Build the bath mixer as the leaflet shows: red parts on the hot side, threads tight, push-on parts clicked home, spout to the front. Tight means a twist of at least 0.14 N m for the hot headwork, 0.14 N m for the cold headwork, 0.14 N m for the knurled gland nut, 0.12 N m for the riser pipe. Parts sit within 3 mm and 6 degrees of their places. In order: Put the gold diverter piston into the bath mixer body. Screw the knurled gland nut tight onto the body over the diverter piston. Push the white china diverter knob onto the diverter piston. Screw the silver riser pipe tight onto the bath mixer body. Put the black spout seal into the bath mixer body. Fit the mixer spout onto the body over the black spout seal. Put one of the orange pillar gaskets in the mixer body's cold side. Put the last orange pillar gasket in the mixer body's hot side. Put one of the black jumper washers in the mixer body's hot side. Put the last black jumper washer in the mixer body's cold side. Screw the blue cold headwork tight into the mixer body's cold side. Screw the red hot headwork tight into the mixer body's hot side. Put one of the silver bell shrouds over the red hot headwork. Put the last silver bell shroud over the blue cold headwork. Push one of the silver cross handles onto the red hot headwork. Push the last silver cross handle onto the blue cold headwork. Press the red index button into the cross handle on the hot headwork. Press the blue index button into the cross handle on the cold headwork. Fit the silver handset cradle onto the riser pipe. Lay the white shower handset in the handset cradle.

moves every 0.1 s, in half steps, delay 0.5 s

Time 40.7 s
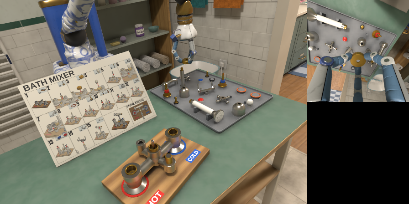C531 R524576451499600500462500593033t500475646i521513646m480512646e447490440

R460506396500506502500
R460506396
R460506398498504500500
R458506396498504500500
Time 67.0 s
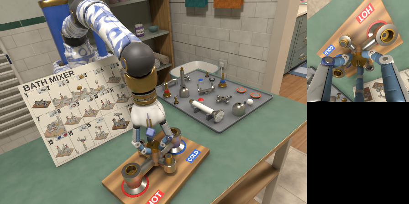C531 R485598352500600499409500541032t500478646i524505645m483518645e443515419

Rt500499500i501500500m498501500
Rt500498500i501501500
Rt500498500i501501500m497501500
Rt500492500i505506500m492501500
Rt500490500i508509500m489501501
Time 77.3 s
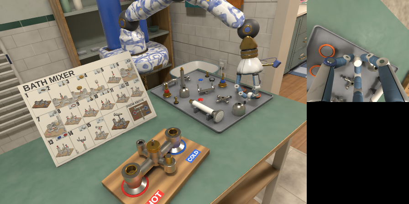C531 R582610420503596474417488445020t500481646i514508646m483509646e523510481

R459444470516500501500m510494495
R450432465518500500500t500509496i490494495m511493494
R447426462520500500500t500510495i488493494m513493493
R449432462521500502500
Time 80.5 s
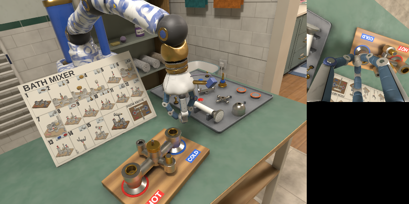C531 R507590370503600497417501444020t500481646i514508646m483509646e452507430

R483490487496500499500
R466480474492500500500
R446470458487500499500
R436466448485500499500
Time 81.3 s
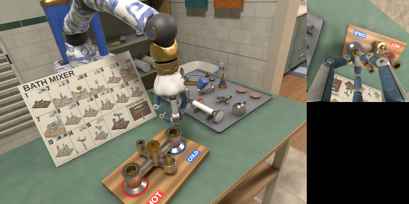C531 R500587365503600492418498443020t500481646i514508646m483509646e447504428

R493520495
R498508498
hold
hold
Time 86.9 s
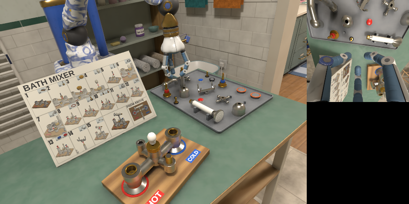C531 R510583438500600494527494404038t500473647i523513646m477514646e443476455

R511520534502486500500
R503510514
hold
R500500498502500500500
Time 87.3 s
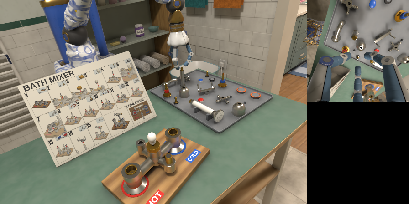C531 R518584463500600498560498420038t500473647i523513646m477514646e450478460

hold
hold
R498516500
R498534500
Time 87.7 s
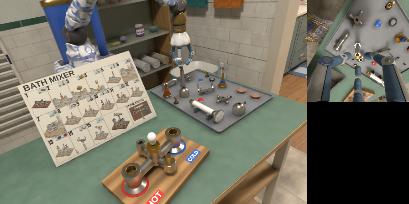C531 R521588473500600500570500429038t500473647i523513646m477514646e454481462

R498550498
R500558498
R500548500
R500532500
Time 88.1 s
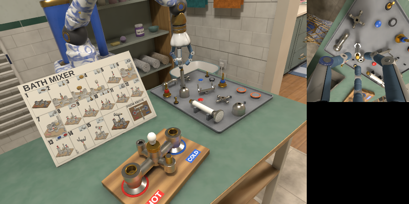C531 R521588473500600500570500429038t500473647i523513646m477514646e454481461

R498516500
hold
hold
Rt500503500i498499500m502499500
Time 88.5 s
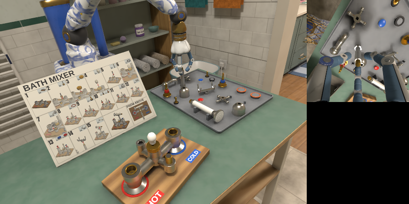C531 R521598473499600501570501429038t500473647i523513646m477514646e458485461

Rt500505500i496498500m504497500
Rt500506500
Rt500505500i496498500m504497500
Rt500505500i496498500m504498500
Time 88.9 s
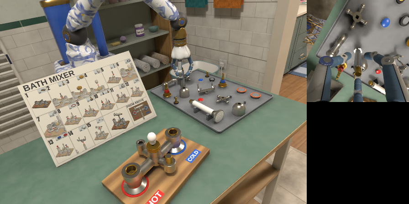C531 R521603473500600500570500429038t500473647i523513646m477514646e460487460

Rt500505500i496498500m504498500
Rt500505500i496498500m504498500
Rt500505500i496498500m504498500
Rt500505500i496497500m504498500
R500500500t500501500i498499500m504498500
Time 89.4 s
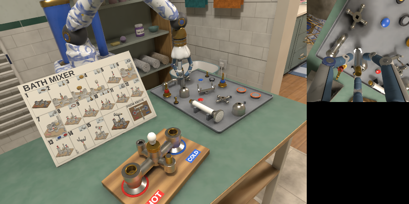C531 R521603473500600500570500429028t500479647i519511646m480511647e460487460

Rt500504498i496497498m504498498
Rt500510494i488493493m511493493
R500498500t500516492i482489489m517490489
R500484500t500512494i485492492m514492492
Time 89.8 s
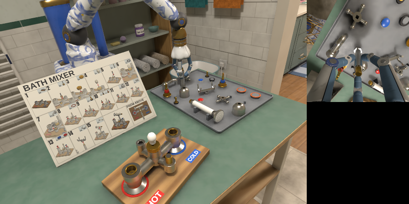C531 R521603473500600500570500429018t500484647i515509647m485509647e460487460

R500468500e487488497
R500464500e485486497
R500468500e487488499
R500480500t500512494i484490490m515491491
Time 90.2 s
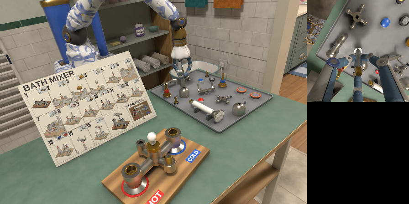C531 R521603473500600500570500429015t500486647i514508647m486508647e460487461

Rt500514493i482489489m517490490
Rt500515492i480488487m519489488
hold
hold
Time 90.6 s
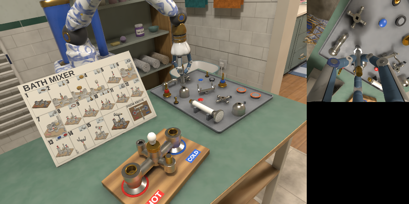C531 R521598473500600500570500429014t500487646i514508646m487508646e458485460

hold
hold
R498498498
hold
hold
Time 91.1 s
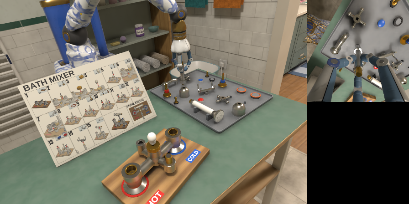C531 R521595473500600500570500429013t500487646i513508646m487508646e457484460

hold
R496478491500494500500
R489460478500486500500
R481460459500474500500
R475468440500462500500
R467476421500450502500
R462480408498444502500
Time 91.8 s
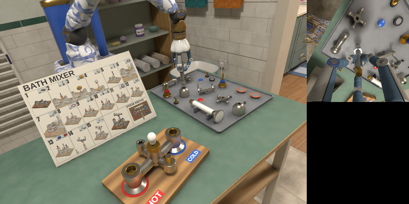C531 R520595472500600500570500429013t500487646i513508646m487508646e457484460

R462484404500440500500
R460486406500440500500
R460488404500440500500
R460488404500440500500e453512449
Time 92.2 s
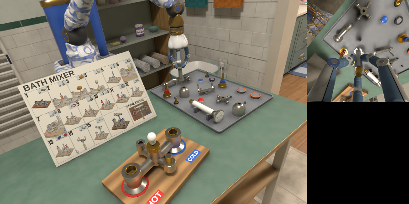C531 R517588464500600500583500444013t500487646i513508646m487508646e450480456

R460488404498440502500e453516449
R460488404498440500500
R462488404500440500500
R460486404500440500500
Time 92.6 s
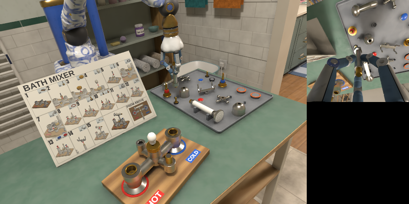C531 R508584444500600501599500484013t500487646i513508646m487507646e439479445

R460488404500440500500
R460488406498442500500
R462488406498440500500
R460486404498440500500
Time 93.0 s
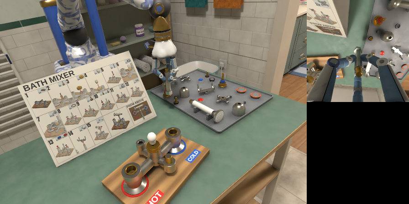C531 R500581423500600501596500529013t500487646i513508646m487507646e429482435

R460488404500440500500
R460488404500440500500
R462490406498440500500e481544467
R463490410498442500500
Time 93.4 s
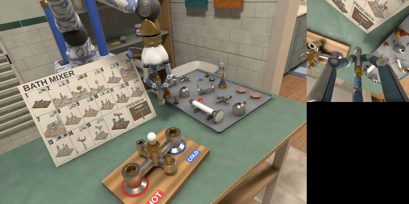C531 R491579402500600501574499568013t500487646i513508646m487507646e420487426

R465496419498448500500
R472504436498458500500
R484518461498474500500
R494530479498486500500
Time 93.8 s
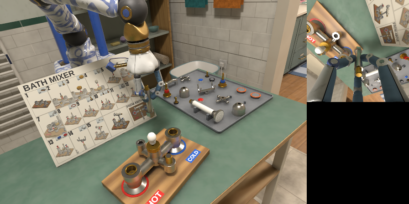C531 R482576381499600502537498593013t500487646i513508646m487507646e414495419

R498522492i480490487
hold
hold
hold
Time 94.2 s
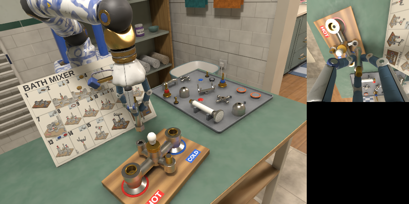C531 R474576364499600502499498600013t500487646i513508646m487507646e412504413

R502504500500500498500
R502510502
R502514502i480490488m520490487
R502514502
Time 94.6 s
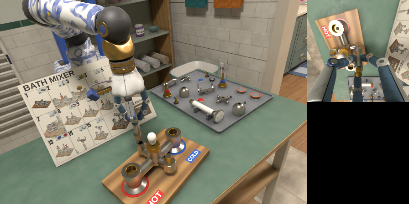C531 R474580361499600501493499600013t500487646i513508646m487507646e413507412

R500512502
R498510500
R500506502
hold
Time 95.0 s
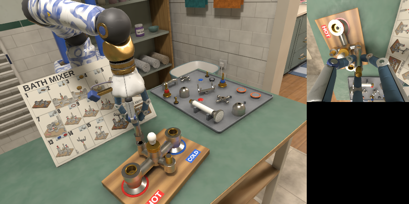C531 R474581361500600501492499600013t500487646i513508646m487507646e412507412

hold
R500504502500524500500
R500504500500552500500
R500504500500578500500e503496504
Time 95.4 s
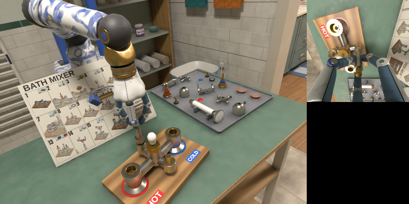C531 R474584361500600501493499600013t500487646i513508646m487507646e412508412

R500504502502596500500
R498504502502606500500
R498504502500610500500
R498504502500608500500
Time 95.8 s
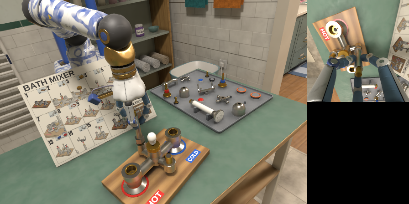C531 R474584361500600501505499600013t500487646i513507646m487507646e412507412

R500504502502606498500
R500502502502608498500e508486509
R501502504502610500500
R501502504500610500500
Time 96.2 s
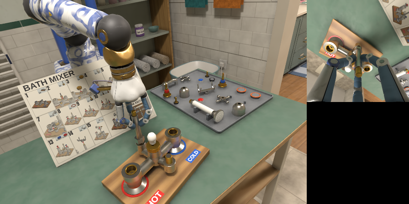C531 R474584361500600501569499572013t500487646i513507646m487507646e414505413

R501502504500608500500
R500502502502606500500
R502502502502606500500e514492509
R502502502500608500500
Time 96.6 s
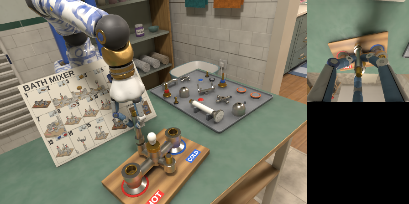C531 R473584362501600500600499501013t500487646i513507646m487507646e416501415

R502500502500608498500
R502500502500606498500
R502500502500606500500t500514493i479491488
R502500502500608500500
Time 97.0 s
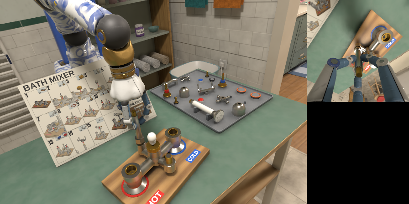C531 R473584362501600500570499428013t500488646i513508646m487508646e420497418

R502500502500606500500e516496509
R502500500500606498500
R502500500500606498500
R502500500500606500500
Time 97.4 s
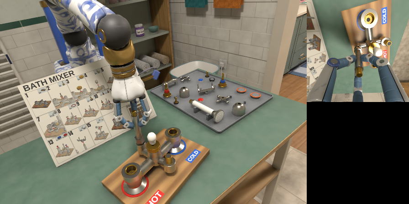C531 R474584362500600499496499400013t500488646i513508646m487508646e423495421

R502500500502606500500
R500500500500606500500
R500500500500606500500
R500500500500608498500
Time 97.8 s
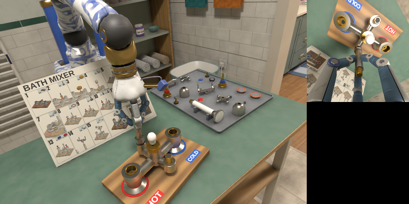C531 R474584362500600499425499434013t500488646i513508646m487508646e428494423

R500500500500604498500t500510495i483493491m515492492e514500507
R500500500500586500500t500503499i494498498m505497498
R500500502502564500500t500499500i500501500m499500500
R500500502500536500500t500499500i501501500m499501500
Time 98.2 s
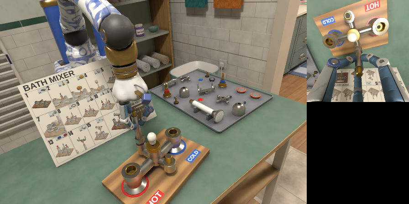C531 R474584362499600500400499507013t500488646i514508646m487508646e433494426

Rt500499499i501501499m498501499
Rt500498499i501502499m498501499
Rt500493499i503503499m495503500
Rt500490500i506504500m494503501
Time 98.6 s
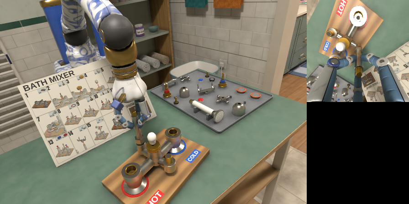C531 R474584362500600500432499573015t500486647i515508647m487508646e437494428

Rt500493500i504503500
Rt500496501i502501501
R500498500500482500500
R500500500500456500500
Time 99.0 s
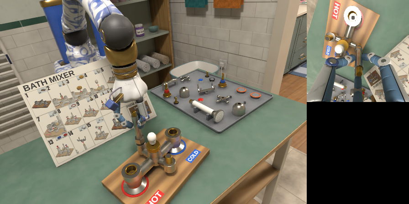C531 R474584362499600500436499577019t500484646i517509646m485509645e437494428

R500500500500428500500
R500500500500406500500
R498498500500394500500
R498500500502390500500
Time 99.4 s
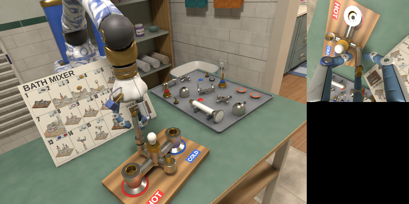C531 R474584362499600500434499575032t500476646i521512647m480512646e437494428

R500500500502390500500
R500500500500390500500
R498500500500392500500
R498500500500390500500
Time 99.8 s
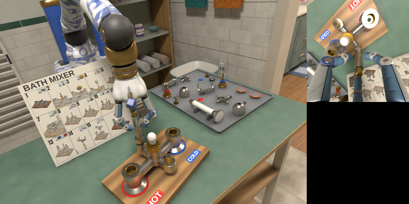C531 R474584362500600500404500526032t500476647i521512647m480512646e435494427

R500500500500390500500
R500500500500388500500e476508484
R498500500500392500500
R498500500500392500500
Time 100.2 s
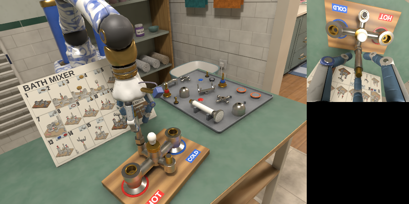C531 R474584362500600500415500447032t500476647i521512647m480512646e431494425

R500500500500390500500
R500500500500390500500
R498500500500390502500
R500500502500392502500e481516486
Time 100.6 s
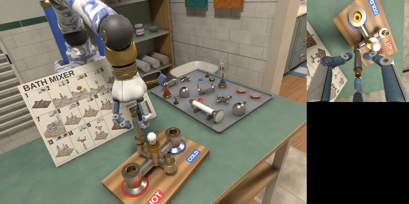C531 R474584362500600500483500402032t500476647i521512647m480512646e427495422

R500500502500390500500
R498500500500390500500
R500498500500390500500
R500500500500390500500
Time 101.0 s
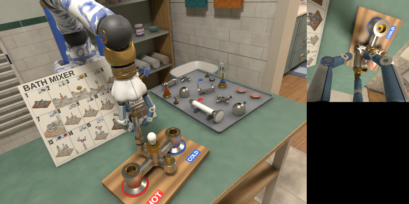C531 R474584362500600500561500421032t500476647i521512647m480512646e423497420

R498502500500390502500
R498500500500390502500e483518487
R500498500500392500500
R500500500500390500500
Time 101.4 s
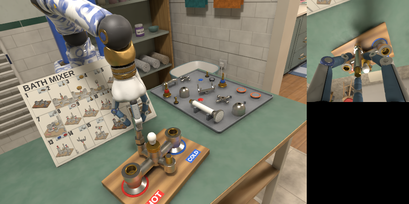C531 R474584362500600500600500491032t500476647i521512647m480512646e418499417

R500500502498390500500
R500500500498390500500t500501500i498499500
R498500500500404500500t500505500i495497500m503498501e486516491
R500500500500424500500t500505500
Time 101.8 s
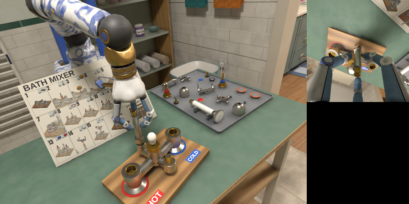C531 R474584362499600500574500567032t500476647i521512647m480512646e415503414

R500500500500454500500t500505500i495497500m504498500
Rt500505500i495497500m505497500
Rt500505500i495497500m505497500
R500500500500500500500t500505500i495497500m505497500
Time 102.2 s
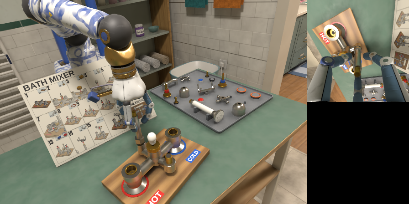C531 R474584362500600500502500600032t500476647i520512647m480512646e413505413

Rt500500499i499499499m505497499
Rt500503499i496497498m504498498
R500500502500518500500t500509496i488493493m511494494
R500500500500542500500t500514494i483490490m515491491
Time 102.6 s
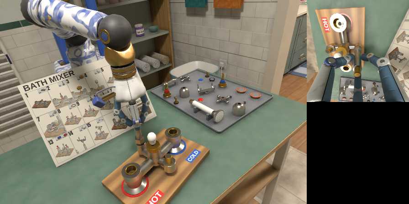C531 R474584362500600500474500597019t500482647i514508647m484509647e411507412

R500500500500566500500i483491491
R498498500500588500500m513491492
R498498500500600500500t500514493i482491490m514490491e506488507
R500498500500602498500t500515492i481490488m516489489
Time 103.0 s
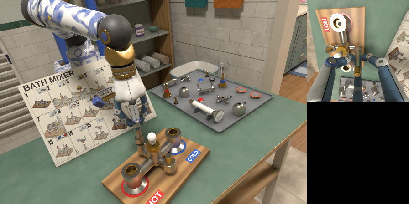C531 R474584362500600500476500597016t500483647i514507647m487508647e411507412

R500498500500602498500t500517491i479489486m518488487
R498498500502604500500
R498498500502604500500
R498498500500602500500m519487487
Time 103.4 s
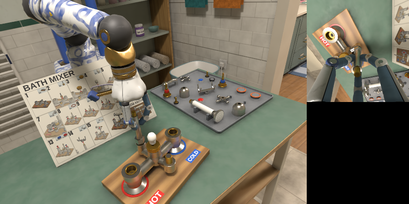C531 R474584362500600500530500595014t500485647i512507647m488508647e413505413

R498498500500604500500e510490508
R498498500500602500500
R498498500500602500500
R498498500500602500500
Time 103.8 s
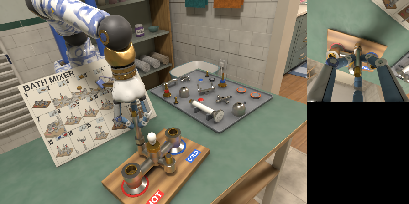C531 R474584362500600500588500548013t500485646i512507647m488508646e415502415

R498498500500604498500
R498498502500604498500
R498498502500602500500
R498498500502602500500e512494510
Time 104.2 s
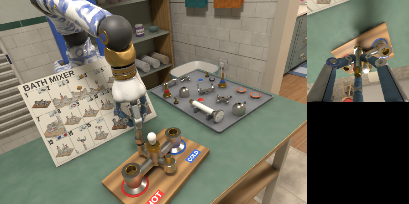C531 R474585362500600500596500472013t500485646i512507647m488508646e418500417

R498498500500602500500
R498498502500602500500
R498498502500604500500i479487486m517486488
R498498502500604498500
